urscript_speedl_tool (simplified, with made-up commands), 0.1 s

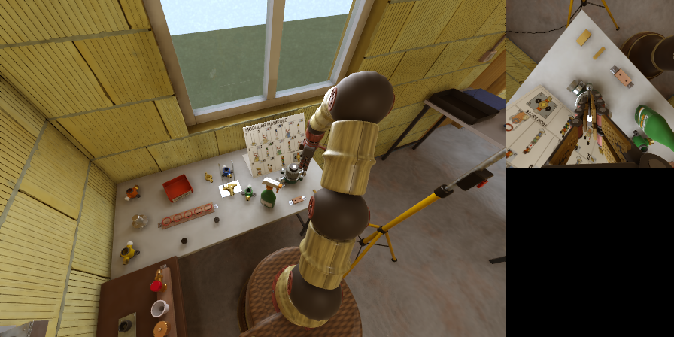R 272 782 621, 0 100 1, -39 1 -92, 4. Base. Camera 941, 0 79 61, 100 0 0

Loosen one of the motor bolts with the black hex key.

speedl(in_tool([0.006, 0.000, -0.088, 0.00, -0.01, -0.22]), a=5)
rq_move(255)
set_base([0.000, 0.000, 0.00])
